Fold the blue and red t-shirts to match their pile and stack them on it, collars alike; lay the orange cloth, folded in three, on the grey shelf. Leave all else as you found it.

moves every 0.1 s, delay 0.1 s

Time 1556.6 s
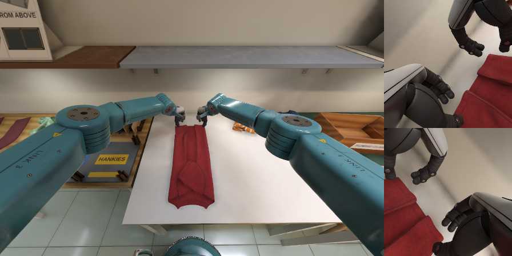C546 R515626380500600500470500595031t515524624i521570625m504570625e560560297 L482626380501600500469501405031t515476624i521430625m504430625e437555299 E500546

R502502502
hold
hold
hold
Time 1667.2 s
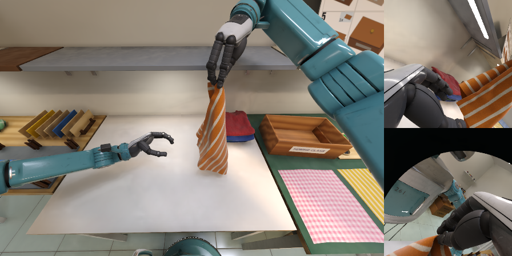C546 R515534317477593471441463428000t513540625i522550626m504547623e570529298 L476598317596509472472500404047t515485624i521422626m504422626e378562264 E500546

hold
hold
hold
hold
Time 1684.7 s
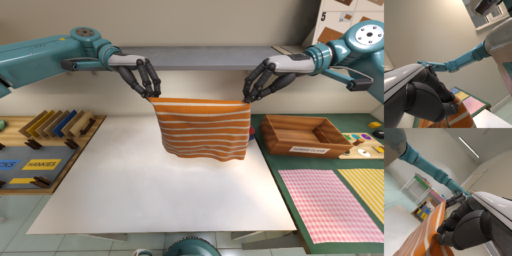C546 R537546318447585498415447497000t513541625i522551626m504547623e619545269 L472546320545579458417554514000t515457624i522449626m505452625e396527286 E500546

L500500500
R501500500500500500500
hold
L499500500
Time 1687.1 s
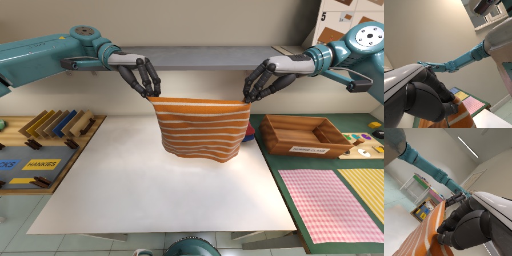C546 R537546318447585498415447498000t513541625i522551626m504547623e619545268 L472546320545579458417554514000t515457624i522449626m505452625e396527286 E500546

hold
hold
hold
hold
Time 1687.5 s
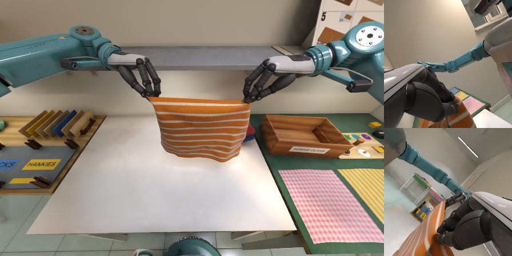C546 R537546318447585498415447498000t513541625i522551626m504547623e619545268 L472546320545579458417554514000t515457624i522449626m505452625e396527286 E500546

hold
hold
hold
hold
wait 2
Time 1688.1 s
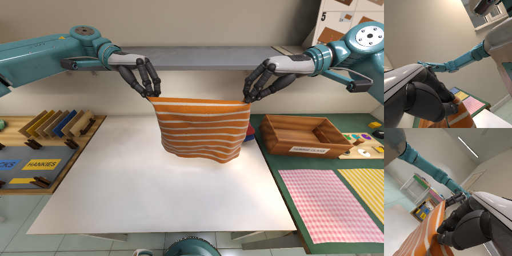C546 R537546318447585498415447498000t513541625i522551626m504547623e619545268 L472546320545579458417554514000t515457624i522449626m505452625e396527286 E500546

hold
hold
hold
hold
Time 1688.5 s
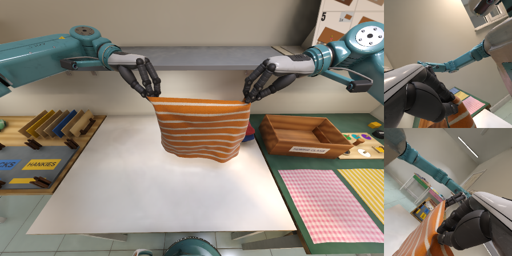C546 R537546318447585498415447498000t513541625i522551626m504547623e619545268 L472546320545579458417554514000t515457624i522449626m505452625e396527286 E500546

hold
hold
hold
hold
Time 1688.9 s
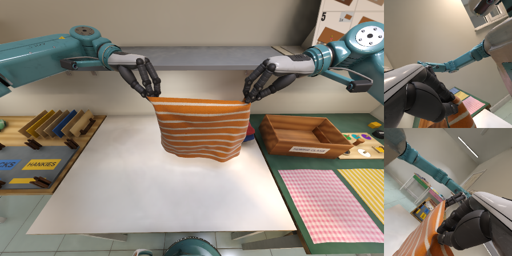C546 R537546318447585498415447498000t513541625i522551626m504547623e619545268 L472546320545579458417554514000t515457624i522449626m505452625e396527286 E500546

hold
R500504500497501501500 L500497500501502500500
R499509500494503502500 L502494500503504500500
R498514501492505503500 L503491499505505500500
R497518501490505503500 L504488499505506500500
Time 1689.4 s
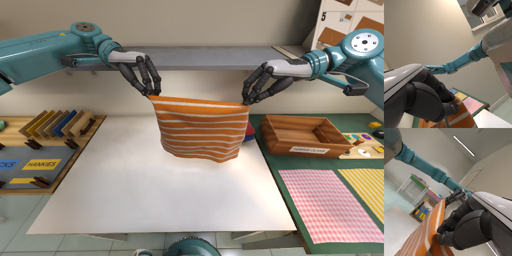C546 R537549318444583495417444505000t513541625i522551626m504547623e620547267 L473544319543581460418553520000t515457624i522449626m505452625e398525287 E500546

R495519501489506504500e504506493 L504487499505507501500
R494519501488506504500 L505488499506507501500
R494519500488506504500 L505488499506507500500
R493519500489506505500 L505489499506507500500
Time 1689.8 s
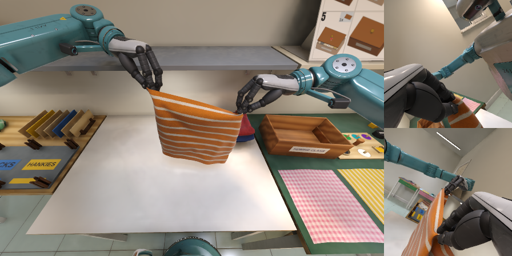C546 R534557318438577486422442522000t513541625i522551626m504547623e621551265 L475539319538584463420551533000t515457624i522449626m505452625e403522289 E500546

R493519500489507504500 L505490499506506501500
R492519500488507504500 L506490499506506501500
R490518500488506504500 L505490499505506501500
R489518501489506504500 L506491499505506501500
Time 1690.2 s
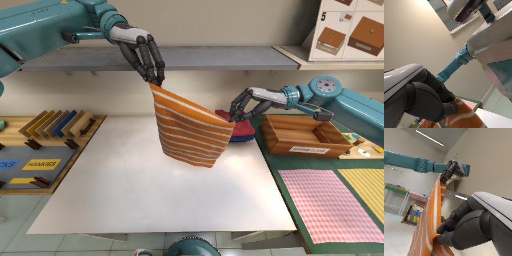C546 R530565318432570479428442539000t513541625i522551626m504547623e621555263 L477534319534588467423546544000t515457624i522449626m505452625e408519291 E500546

R489518501489506504500e497515498 L506491499505506500500
R488518500489506504500 L506492499505506500500
R486517500489507505500 L506492499505505501500
R485517500489507505500e495517498 L506492499505505501500
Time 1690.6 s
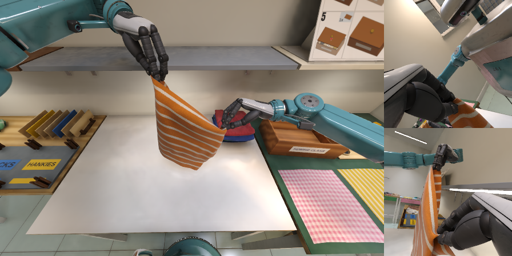C546 R524573318425562475437446555000t513541625i522551626m504547623e620561263 L479531319531591471427542554000t515457624i522449626m505452625e413516292 E500546

R485517500489506504500e494517499 L507493499505505500500
R485516500489506504500 L507494498504505500500
R488513500491505503500 L505495499503504501500
R491509500494503502500 L503496500503503501500
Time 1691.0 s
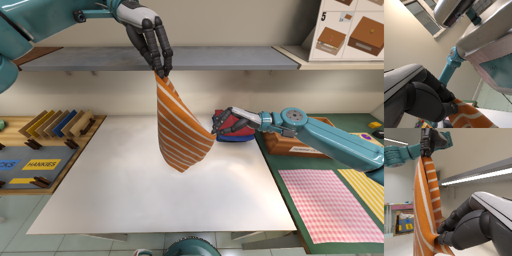C546 R518579318420553472445452568000t513541625i522551626m504547623e617567263 L482528318528592474430538561000t515457624i522449626m505452625e417513292 E500546

R495505500497502501500
hold
hold
hold
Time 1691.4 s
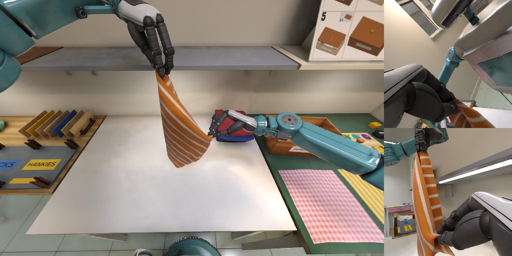C546 R517580318419551472446453570000t513541625i522551626m504547623e617568263 L482528318528593475431537562000t515457624i522449626m505452625e418513293 E500546

R501500501t506529486i497480490m501496498
R502500501499501500500t504511495i499499499m500508501
Rt503487499i499516500m500518502
R501501500498501501500t502478500i499523500m500523502
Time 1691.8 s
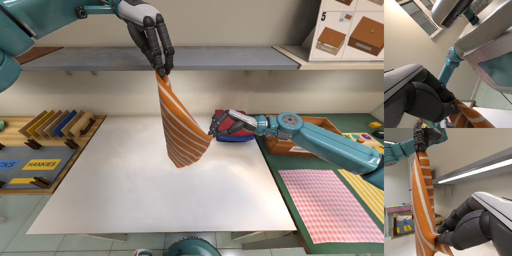C546 R517580318418551473447454571000t513541624i522555626m504554624e617568262 L482528318528593475431537562000t515457624i522449626m505452625e418513293 E500546

R501501500t502472500i499522499m501520501
R502500500498501501500t500483500i500515499m500515500
R504501500497501501500t500493500i500506499m500508500e501505495
R507502499495502502500i500501500e502507492
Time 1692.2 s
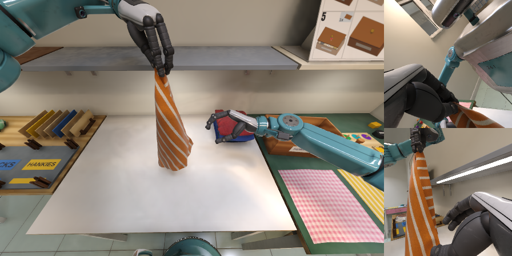C546 R518580318417549472449455573044t515517624i521576625m504575625e618569261 L482528318528593475431537562000t515457624i522449626m505452625e418513293 E500546

R510504500493504503500t500501500e503507489
R512504500491505503500t500501500e504507487
R513505500490505503500e504507486
R513505500490506504500e504507485
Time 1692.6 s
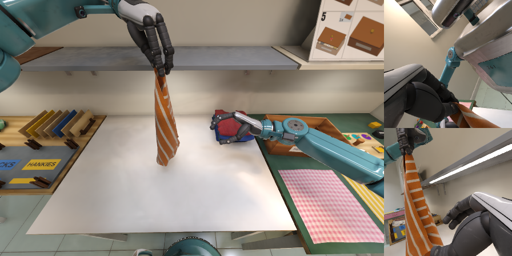C546 R523582318413541472456463582044t515517624i521576625m504576625e619572256 L482528318528593475431537562000t515457624i522449626m505452625e418513293 E500546

R513505500490506504500e504507485
R513505499490505504500e503507486
R512505500490505504500e503505487
R512505500490506504500e504502487
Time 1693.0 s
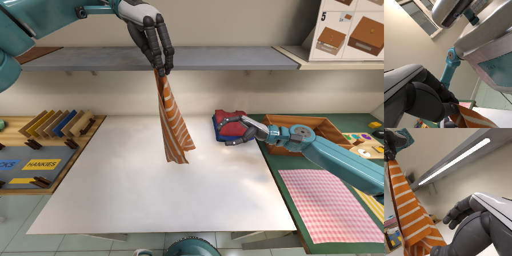C546 R528584318409532474465473590044t515517624i521576625m504576625e620574250 L482528318528593475431537562000t515457624i522449626m505452625e418513293 E500546

R512505499490506504500e504502487
R512505499490505503500e503504487
R512506500490505503500e502505488
R511506500490505504500e502504488
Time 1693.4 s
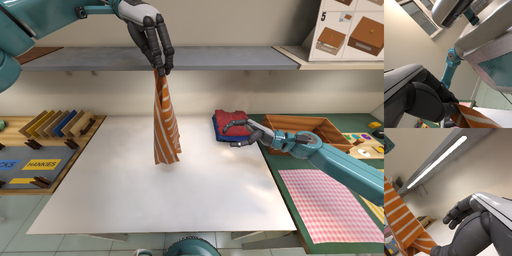C546 R534585318405523478474486595044t515517624i521576625m504576625e622576244 L482528318528593475431537562000t515457624i522449626m505452625e418513293 E500546

R511506500490505504500e503501489
R510505499490505504500e503501489
R508504499492505503500e501502490
R505503500495503502500
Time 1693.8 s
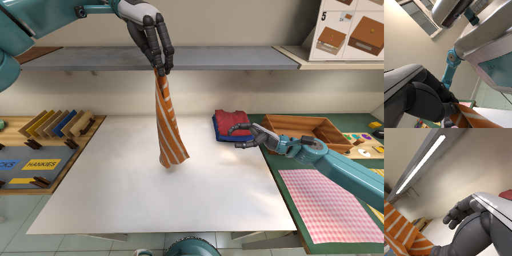C546 R538587318403515482482498598044t515517624i521576625m504576625e623576239 L482528318528593475431537562000t515457624i522449626m505452625e418513292 E500546

R502502500
hold
R500500500500500500500 L500500500
hold
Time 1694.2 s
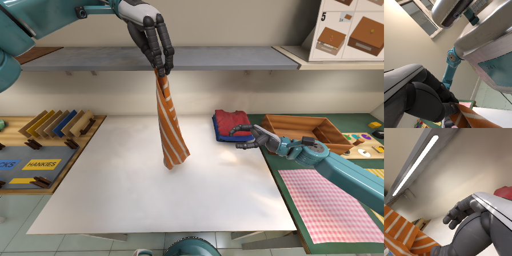C546 R538588318402514483483500598044t515517624i521576625m504576625e623577239 L482528318528593475431537562000t515457624i522449626m505452625e418513293 E500546

hold
hold
hold
hold
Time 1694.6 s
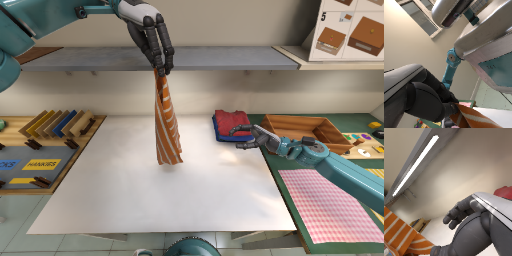C546 R538588318402514483483500598044t515517624i521576625m504576625e623577239 L482528318528593475431537562000t515457624i522449626m505452625e418513293 E500546

hold
hold
hold
hold
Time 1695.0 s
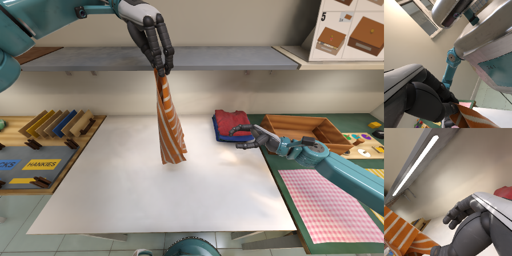C546 R538588318402514483483500598044t515517624i521576625m504576625e623577239 L482528318528593475431537562000t515457624i522449626m505452625e418513293 E500546

hold
hold
hold
hold
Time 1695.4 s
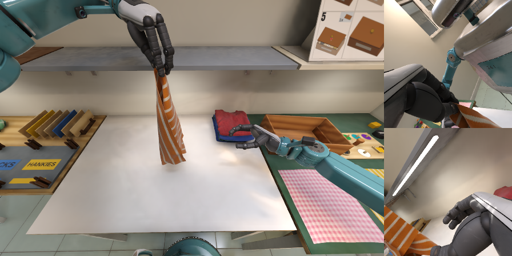C546 R538588318402514483483500598044t515517624i521576625m504576625e623577239 L482528318528593475431537562000t515457624i522449626m505452625e418513293 E500546

hold
hold
hold
hold
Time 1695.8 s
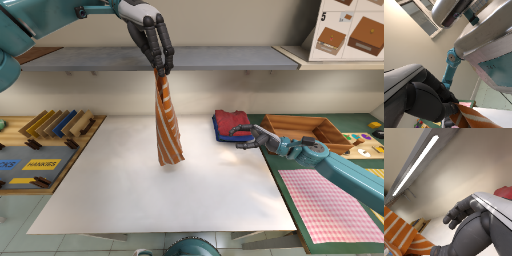C546 R538588318402514483483500598044t515517624i521576625m504576625e623577239 L482528318528593475431537562000t515457624i522449626m505452625e418513293 E500546

hold
hold
hold
hold
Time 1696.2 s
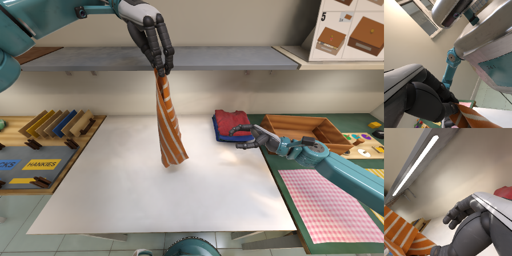C546 R538588318402514483483500598044t515517624i521576625m504576625e623577239 L482528318528593475431537562000t515457624i522449626m505452625e418513293 E500546

hold
hold
hold
hold
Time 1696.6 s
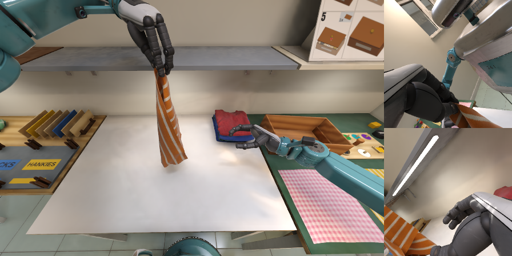C546 R538588318402514483483500598044t515517624i521576625m504576625e623577239 L482528318528593475431537562000t515457624i522449626m505452625e418513293 E500546

hold
hold
hold
hold
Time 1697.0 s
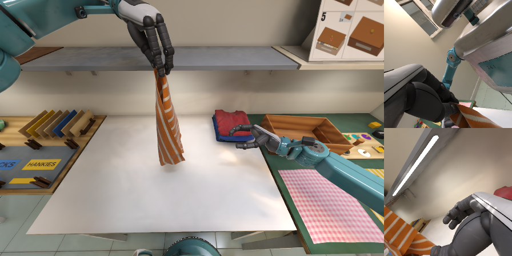C546 R538588318402514483483500598044t515517624i521576625m504576625e623577239 L482528318528593475431537562000t515457624i522449626m505452625e418513293 E500546

hold
hold
hold
hold
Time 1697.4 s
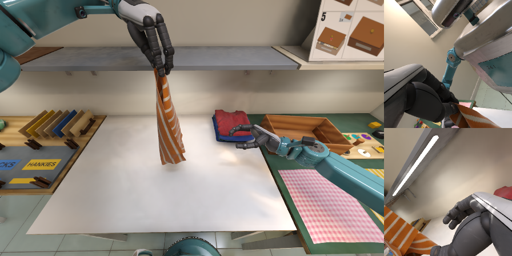C546 R538588318402514483483500598044t515517624i521576625m504576625e623577239 L482528318528593475431537562000t515457624i522449626m505452625e418513293 E500546

hold
hold
hold
R497497501500498500500 L501500499500502500500
R493494503500495500500 L502500497501503500500
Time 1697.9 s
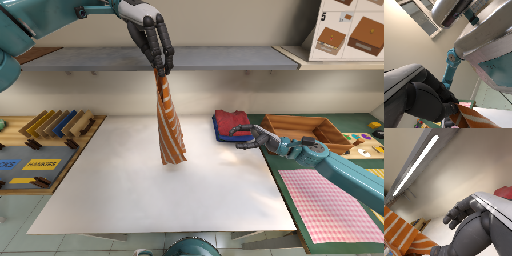C546 R538588318403514483482500598044t515517624i521576625m504576625e623577240 L482528318527593475431537563000t515457624i522449626m505452625e419513293 E500546

R489492504500493500500 L504500495501505501500
R487490505500491500500 L504500494501506501500
R486489505500490500500 L505500494501507501500
R486490505500489499500 L504500495502507501500
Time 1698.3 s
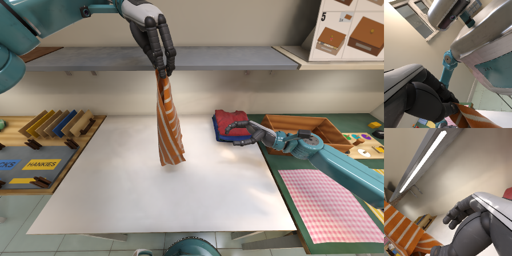C546 R533584319405514471471500596044t515517624i521576625m504576625e619578248 L484528316525593474436536568000t515457624i522449626m505452625e422512293 E500546

R486489505500490500500 L504499495502507501500
R486489505500490500500 L504499494501506501500
R485489505500490500500 L504500494501506501500
R485489505500490500500 L504500494502507501500
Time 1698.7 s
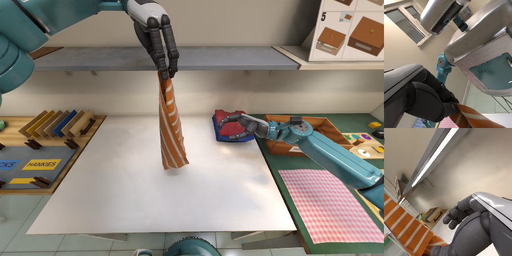C546 R527579321411514457456500590044t515517624i521576625m504576625e614578258 L485528314521594474442533575000t515457624i522449626m505452625e425512294 E500546

R485489504500490500500 L504500494502507501500
R486489505500490500500 L505500494501506501500
R486489505500490500500 L505500494501506501500
R485489505500490500500 L504500495501507501500
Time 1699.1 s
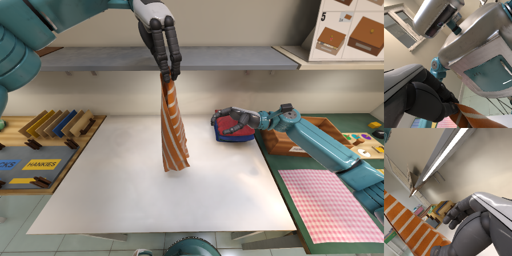C546 R521575323418514444443500582044t515517624i521576625m504576625e607578268 L487528311517595475449531581000t515457624i522449626m505452625e428511294 E500546

R485489505500490500500 L504500494502507502500
R485489504500489500500 L504500494502506502500
R485489504500490500500 L504500494501506501500
R485490504500490499500 L504500494501506501500
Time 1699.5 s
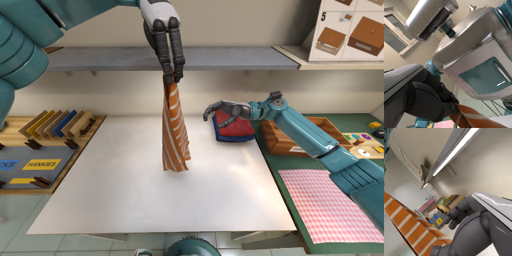C546 R515570324428513431431500572044t515517624i521576625m504576625e598576277 L489528309513596476457527586000t515457624i522450626m505452625e432510294 E500546

R488492504501492499500 L504500495501505501500
R492493503501495500500 L503499497501504500500
R496497501
R499499500500499500500
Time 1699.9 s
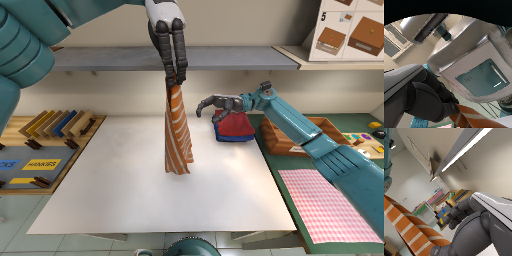C546 R511567325436514425424500565044t515517624i521576625m504576625e592573283 L490528307510597476463526589000t515457624i522450626m505452625e434510294 E500546

hold
hold
hold
R500500500
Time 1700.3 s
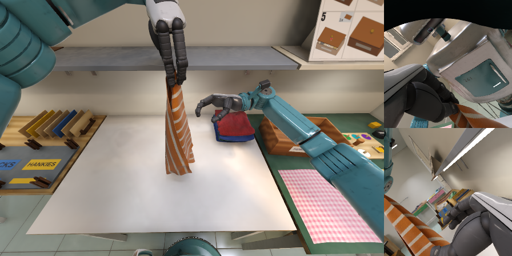C546 R511567325436514424423500564044t515517624i521576625m504576625e592573283 L490528307510597476463526589000t515457624i522450626m505452625e434510294 E500546

hold
hold
hold
hold
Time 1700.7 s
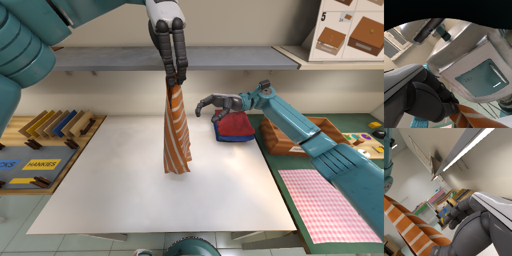C546 R511567325436514424423500564044t515517624i521576625m504576625e592573283 L490528307510597476463526589000t515457624i522450626m505452625e434510294 E500546

hold
hold
hold
hold
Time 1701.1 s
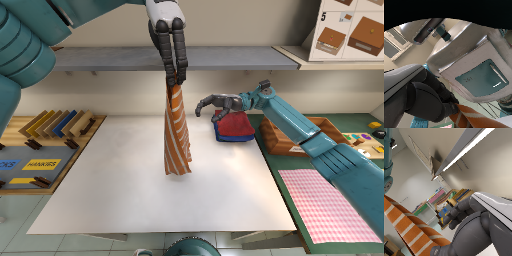C546 R511567325436514424423500564044t515517624i521576625m504576625e592573283 L490528307510597476463526589000t515457624i522450626m505452625e434510294 E500546

hold
hold
hold
hold
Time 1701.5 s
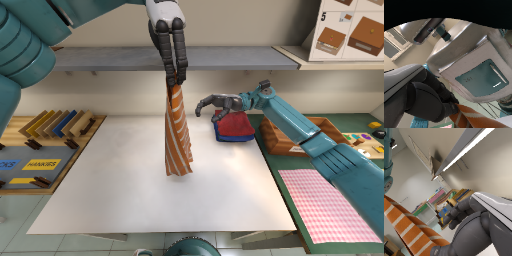C546 R511567325436514424423500564044t515517624i521576625m504576625e592573283 L490528307510597476463526589000t515457624i522450626m505452625e434510294 E500546

hold
hold
hold
hold
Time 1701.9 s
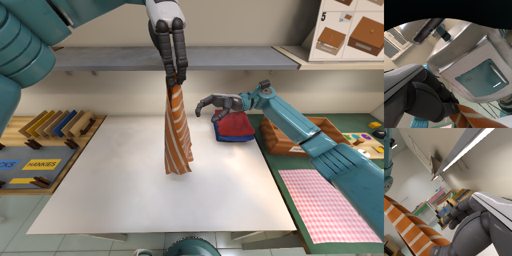C546 R511567325436514424423500564044t515517624i521576625m504576625e592573283 L490528307510597476463526589000t515457624i522450626m505452625e434510294 E500546

hold
hold
hold
hold
